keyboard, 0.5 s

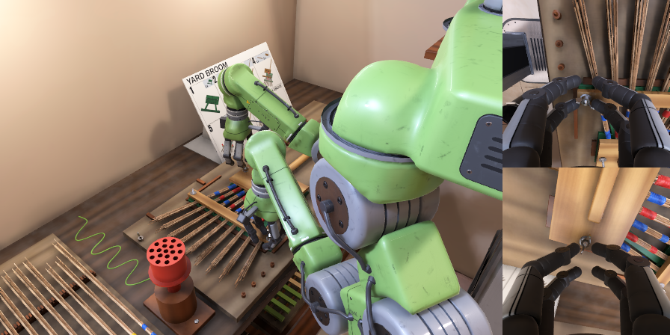R -48 664 923, 0 100 0, -36 0 -93, 14, tips 19 -15 147, 18 15 147, -18 15 146, -18 -15 147. L 20 681 628, 0 100 1, -78 -1 63, 13, tips 18 15 146, 18 -15 147, -18 -16 147, -18 16 147. Base. Camera 748, -1 60 80, 100 2 0

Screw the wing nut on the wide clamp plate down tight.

R> d5 r2 s17 q64 x1 L> x1 middle 0 1 0
